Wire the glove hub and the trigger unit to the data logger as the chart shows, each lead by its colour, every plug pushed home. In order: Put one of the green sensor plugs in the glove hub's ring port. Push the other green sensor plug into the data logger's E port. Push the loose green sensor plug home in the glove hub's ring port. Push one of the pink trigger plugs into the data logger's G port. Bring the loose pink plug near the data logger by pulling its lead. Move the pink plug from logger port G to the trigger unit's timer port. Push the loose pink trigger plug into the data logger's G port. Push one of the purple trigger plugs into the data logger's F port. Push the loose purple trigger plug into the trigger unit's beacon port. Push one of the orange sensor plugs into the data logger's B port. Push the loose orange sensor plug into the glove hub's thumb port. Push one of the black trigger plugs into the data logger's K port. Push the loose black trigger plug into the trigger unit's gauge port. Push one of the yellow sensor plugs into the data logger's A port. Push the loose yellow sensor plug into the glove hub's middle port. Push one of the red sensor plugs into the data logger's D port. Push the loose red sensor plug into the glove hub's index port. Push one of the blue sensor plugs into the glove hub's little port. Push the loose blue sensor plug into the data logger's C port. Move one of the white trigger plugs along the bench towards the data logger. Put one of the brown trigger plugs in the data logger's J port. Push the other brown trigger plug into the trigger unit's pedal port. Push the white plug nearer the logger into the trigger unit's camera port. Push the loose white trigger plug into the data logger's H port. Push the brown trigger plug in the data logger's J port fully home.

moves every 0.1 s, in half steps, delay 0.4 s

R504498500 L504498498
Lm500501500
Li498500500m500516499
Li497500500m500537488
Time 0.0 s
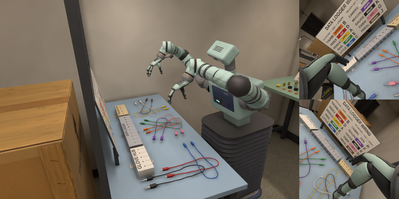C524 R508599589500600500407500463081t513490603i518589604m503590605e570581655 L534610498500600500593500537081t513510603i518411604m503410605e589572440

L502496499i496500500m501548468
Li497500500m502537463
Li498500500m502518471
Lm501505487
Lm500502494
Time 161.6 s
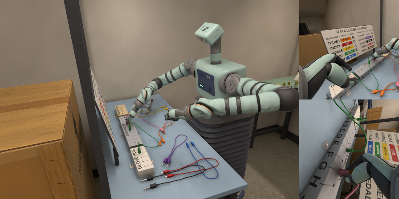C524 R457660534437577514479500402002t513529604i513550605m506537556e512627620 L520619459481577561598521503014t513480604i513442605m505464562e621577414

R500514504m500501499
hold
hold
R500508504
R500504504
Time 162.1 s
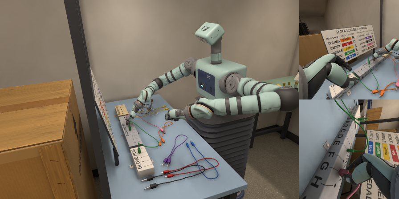C524 R457661534437576513479499402002t511529604i513550605m506537553e513628620 L521619459481577561598521503014t513480604i513442605m505464562e620577413

R502498504
R501492502
R503490501
R503488503t507534481
hold
hold
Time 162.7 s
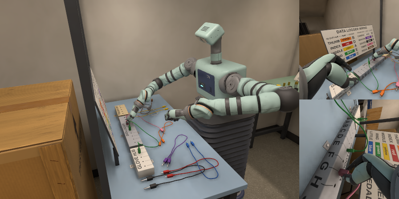C524 R457660534437577514479500402002t512529604i513550605m506538553e512627620 L520619459481577561598521503014t513480604i513442605m505464562e620577413

R504490500
hold
hold
hold
hold
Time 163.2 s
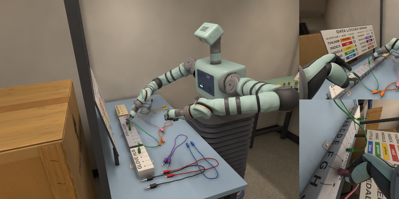C524 R457660534437577514479500402002t514529604i513550605m506538553e512627620 L520619459481577561598521503014t513480604i513442605m505464562e621577414

Rt501518493i503483493
Rt499500500i500499500
Rt500499500i500501500
Rt500499500i499501500
Rt500499499i500502499
Rt500498499i500502499
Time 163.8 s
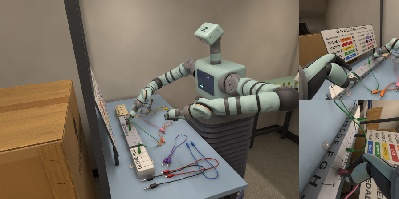C524 R457660534437577514479500402003t515528604i514550605m506538553e512627620 L520619459481577561598521503014t513480604i513442605m505464562e621577414

Rt499492500i500508500m500499503
Rm500498504
Rt499495501i500505501m499499507
hold
Rm500501505
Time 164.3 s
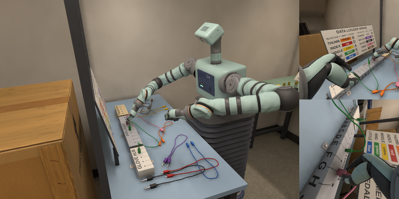C524 R458659533437577514479500402008t514525604i513553604m506538553e512627620 L520619459481577561598521503014t513480604i513442605m505464562e621577414

R499498503m500500502
Rm500500502
hold
R505490502
R512482502
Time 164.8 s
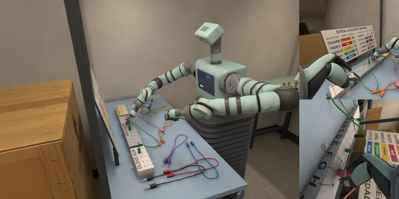C524 R457659534437577514479500402017t513519605i513560606m505536561e512627620 L520619459481577561598521503014t513480604i513442605m505464562e621577414

R519470499
R526458496
R534452494498502496500
R540450497497508488500
R545454499495514476500
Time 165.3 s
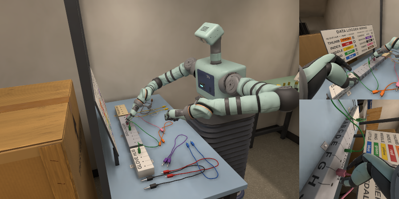C524 R459657533437577514479500402016t513519605i513559606m505536562e512626620 L520619459481577561598521503014t513480604i513442605m505464562e621577414

R546460503490520465500e485476491
R547470504484526457500
R548482506480530452500
R547494509477530449500
R543506510474532448500
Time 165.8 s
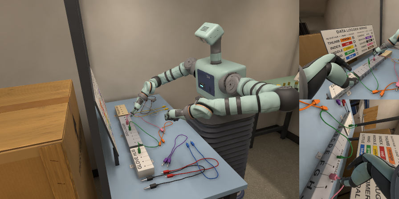C524 R470645532449585515471500404016t513519605i513559606m505536562e509621619 L520619459481577561598521503014t513480604i513442605m505464562e621577414

R539518512471532449500
R537528511466532454500
R539532512462532455500
R540534514461532458500
R542538513460532460500
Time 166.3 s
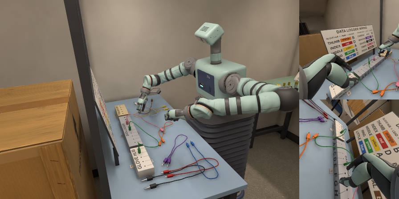C524 R483644533495600503445500417016t513519605i513559606m505536562e511623623 L520619459481577561598521503014t513480604i513442605m505464562e621577414

R550540512457532464500e590576539
R553540513457530468500e602578534
R553538513459526474500e606570528
R543530510466520481500
R528518506478514488500
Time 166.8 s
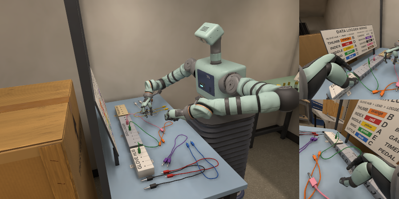C524 R496654535530588462422500438016t513519605i513559606m505536562e528639634 L520619459481577561598521503014t513480604i513442605m505464562e621577414

R517510504489508494500
hold
hold
R503498501500500500500
hold
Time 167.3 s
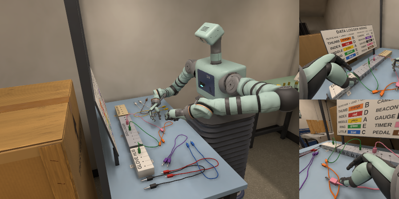C524 R507661536535565432411500455016t513519605i513559606m505536562e549652639 L520618459481577561598521503014t513480604i513442605m505464562e620577413

hold
hold
hold
R504504494
R509510485500502500500
R516520476500504500500
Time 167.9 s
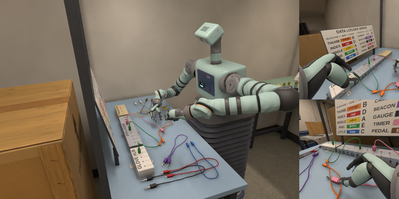C524 R507662536534564432410500455016t513519605i513559606m505536562e550652639 L520619459481577561598521503014t513480604i513442605m505464562e620577413

R521528467501506502500
R521530467
R515530474500504500500
R509526485
R505522496
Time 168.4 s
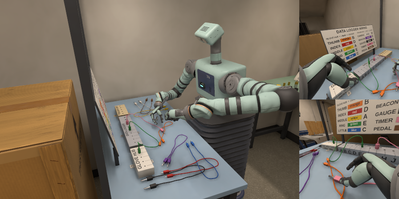C524 R510667531532565431409500458016t513519605i513559606m505536562e553657634 L520619459481577561598521503014t513480604i513442605m505464562e620577413

R503514501
R501508502
hold
hold
hold
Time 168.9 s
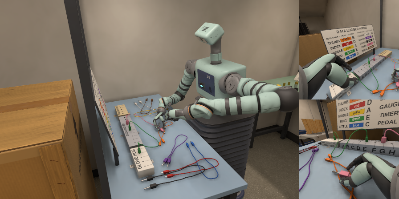C524 R512674527531565430409500459016t513519605i513559606m505536562e557660630 L520619459481577561598521503014t513480604i513442605m505464562e620577413

Rt499507500i499494500
hold
Ri500494500
Rt500506500i501493500
Rt500506500i501494500
Rt500506500i500493500
Rt501507498i501493498
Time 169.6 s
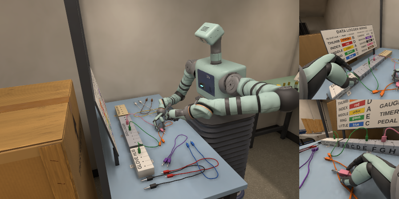C524 R512674527531565430409500459009t512524605i512555606m505536562e558660629 L520619459481577561598521503014t513480604i513442605m505464562e620577413

Rt502518493i503482493m500500498
Rt504528487i506473486m500500497
R503498501t504530485i506472484
Rt504531485i506470484m500500497
Rm500500497
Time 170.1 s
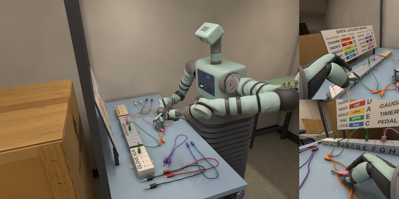C524 R512674527531565430409500459003t512527606i513551606m505536562e558660629 L520619459481577561598521503014t513480604i513442605m505464562e620577413

hold
Rm500500497
hold
hold
R501490502m500500498
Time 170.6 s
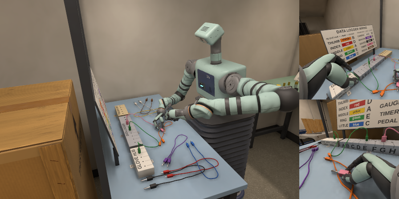C524 R512675527531565430409500459002t513529605i513550606m505537558e558660629 L520619459481577561598521503014t513480604i513442605m505464562e620577413

R501478502
R501466502
R502454504501500502500m500501499
R503440507503494503500
R503428514503488503500
R503416523505482507500
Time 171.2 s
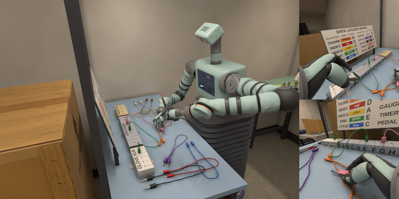C524 R512672527531565430409500459002t512529605i513550606m505537554e556660629 L520619459481577561598521503014t513480604i513442605m505464562e620577413

R504404531506474510500e427444532
R506398534506470510500
R507398534505470513500
R507398534505470513500
R506396536505468511500
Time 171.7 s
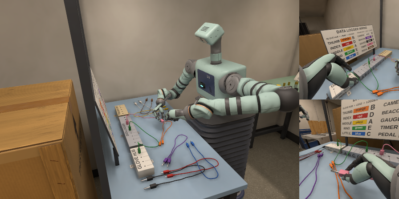C524 R513653531535569437413498450002t512529605i513550606m505538553e542650635 L520619459481577561598521503014t513480604i513442605m505464562e620577413

R506398536503470514500e452416524
R503408540504472516500e465426519
R498438548509474518500e485438526
R490472560515480520500e506452534
R482508572521484526500e524470542
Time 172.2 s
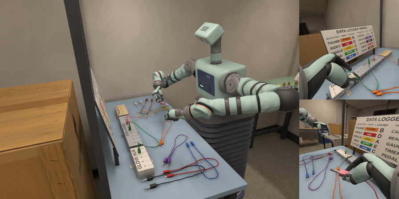C524 R514626540542577452431492428002t511529605i514550606m505538553e525627644 L520619459481577561598521503014t513480604i513442605m505464562e620577413

R475534582524488531500e539486547
R472546585524490533500t507530485m500500499e549496547
R473548587524490533500e554504543
R475548586525490535500e556510537
R474550584526490537500e559516532
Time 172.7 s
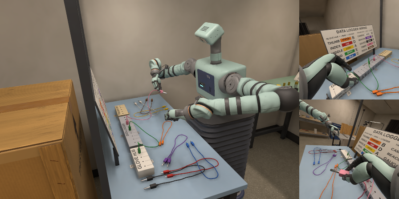C524 R511618557531591471449490415002t511529605i514550606m505538553e528616654 L520619459481577561598521503014t513480604i513442605m505464562e620577413

R474550584523488536500e567530526
R472550585522488537500e570542517
R467546576521490535500e561546507
R461540564518492534500
R448528541514494529500
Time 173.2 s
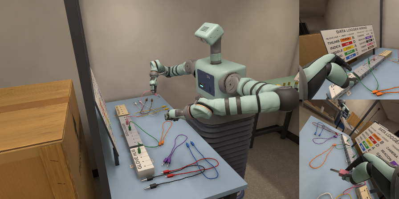C524 R503632581501600494460495409002t512529605i514550606m505538552e545620664 L520619459481577561598521503014t513480604i513442605m505464562e620577413

R435518520511496521500
R428510508509498518500e468524470
R424508503508500518500
R425508503506500519500
R428508504506498519500
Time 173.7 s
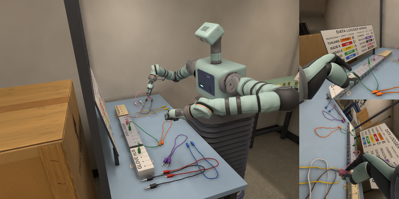C524 R490643597472596507469498405002t512529605i514550606m505538552e554631662 L520618459481577561598521503014t513480604i513442605m505464562e620577413

R425508503508498518500e467522462
R425508503508500518500e466522460
R425508503506500519500e469518461
R425508503506498519500e469516461
R425508503506498519500e469512461
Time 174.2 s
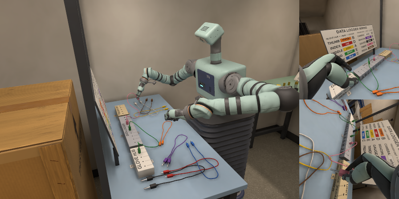C524 R468645598457589512471499404002t512529605i514550606m505538552e544637653 L520619459481577561598521503014t513480604i513442605m505464562e620577413

R431508500505498517500e471508462
R444510499503500514500
R457514500502500510500
R476514499502500506500
R489508500
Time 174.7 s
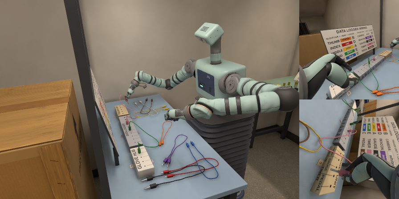C524 R447648599443580516473500404002t512529605i514550606m505538552e535640643 L520619459481577561598521503014t513480604i513442605m505464562e621577414

R498504501
hold
Rt507530485
hold
hold
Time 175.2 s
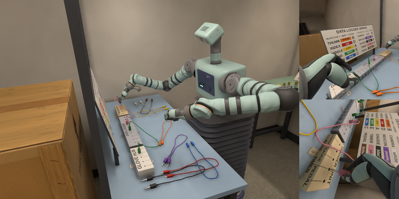C524 R438651599438577517473500404002t512529605i514550606m505538552e533640639 L520619459481577561598521503014t513480604i513442605m505464562e621577414

hold
hold
hold
Rt502529486
hold
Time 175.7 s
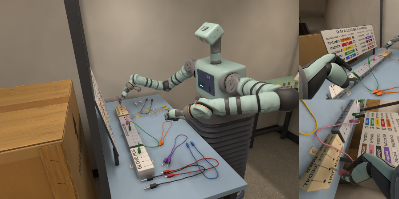C524 R438651599438577517473500404002t515529605i513550606m505538552e533640639 L520619459481577561598521503014t513480604i513442605m505464562e621577414

hold
R502498499502500504500t500529486
R503498501506500508500
R504498500512500513500
R506500500515500515500
